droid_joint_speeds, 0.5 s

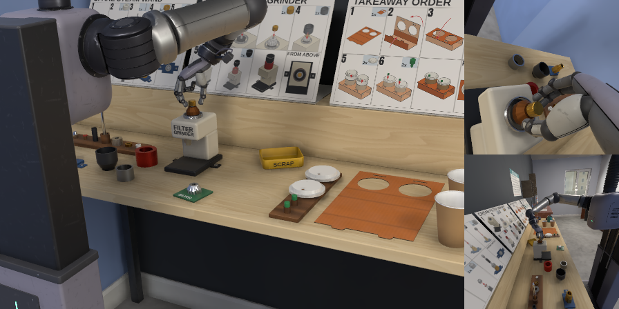R joints 103 28 61 79 145 69 86, 476 -19 176, 0 -1 -100, -58 82 -1, 27, tips 12 19 104, 20 59 105, 5 59 105, -8 34 55. Torso joints 828. Base. Camera -827 -889 603, 81 47 -35, 49 -87 -5

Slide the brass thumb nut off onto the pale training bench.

[0.17, 0.13, -0.18, 0.31, -0.10, -0.51, 0.61, 0.87, 0.000, 0.008, 0.000, -0.001, -0.013, 0.000, 0.000, -0.013, 0.000, 0.000, 0.000, 0.000, 0.000, 0.000, 0.000, 0.000]
